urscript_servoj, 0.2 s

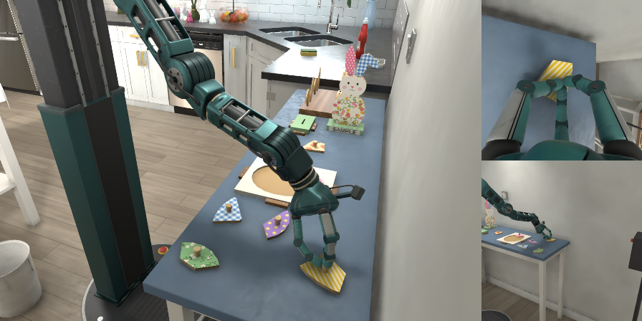R joints 13 36 39 22 -40 73, 673 -172 31, 43 -55 -72, -45 -82 35, 2, tips 0 -7 148, 10 6 152, -8 5 150. Torso joints 804. Base. Camera 723 -670 536, -37 78 -51, 90 43 1
servoj([0.2203, 0.6269, 0.6865, 0.3763, -0.7047, 1.2756])
rq_move(252)
set_thumb([0.000, -0.007, 0.148])
set_index([0.010, 0.006, 0.152])
set_middle([-0.008, 0.005, 0.150])
set_torso([0.804])
set_base([0.000, 0.000, 0.0000])

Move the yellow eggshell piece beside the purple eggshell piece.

servoj([0.2664, 0.5309, 0.9427, 0.4367, -0.9146, 1.1540])
rq_move(214)
set_thumb([0.000, 0.009, 0.139])
set_index([-0.020, -0.011, 0.127])
set_middle([0.018, -0.010, 0.129])
set_base([0.000, 0.000, 0.0001])
